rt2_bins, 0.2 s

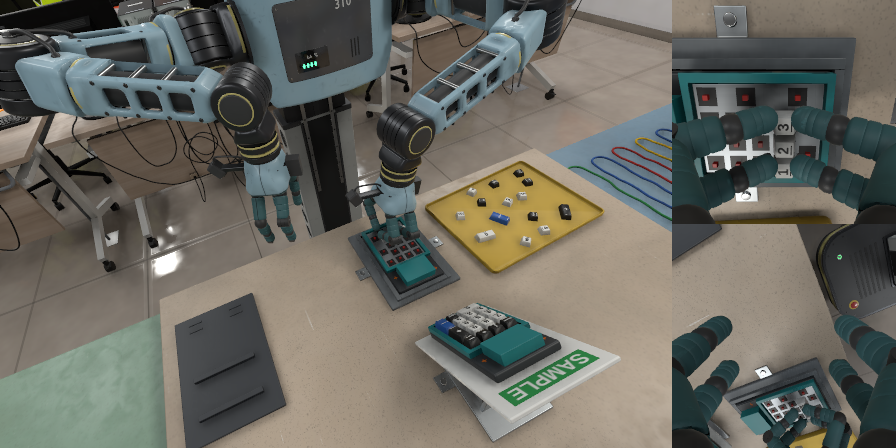R 369 -216 134, 0 0 -100, -90 43 0, 70, tips 19 -43 131, 19 43 131, -19 43 131, -19 -43 131. L 417 -41 36, 0 -17 -98, -100 1 0, 7, tips 19 12 109, 19 -11 109, -19 -12 109, -19 12 109. Base. Camera 817 -248 543, -67 18 -72, 39 91 -13

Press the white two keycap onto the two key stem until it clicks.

0 128 128 128 128 128 128 95 128 128 128 128 128 128 128 128 128 128 128 128 128 146 132 128 128 114 217 128 128 128 128 128 128 128 127 128 128 129 128 128 128 128
